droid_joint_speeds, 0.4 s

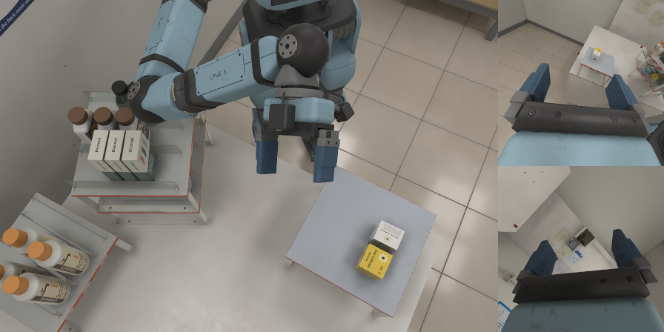R joints 81 32 -47 99 21 -102 -90, 715 -285 749, 83 -33 -44, 54 64 54, 94. L joints -7 31 56 138 -87 79 -15, 363 482 579, 84 -50 -19, -50 -87 8, 94. Torso joints 566. Camera 912 -374 1296, -38 5 -92, 27 96 -6

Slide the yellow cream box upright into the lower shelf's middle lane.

[-0.24, -0.30, 0.08, -0.25, -0.13, -0.02, 0.66, 0.00, 0.00, 0.00, 0.00, 0.00, 0.00, 0.00, 0.00, 0.00, 0.000]
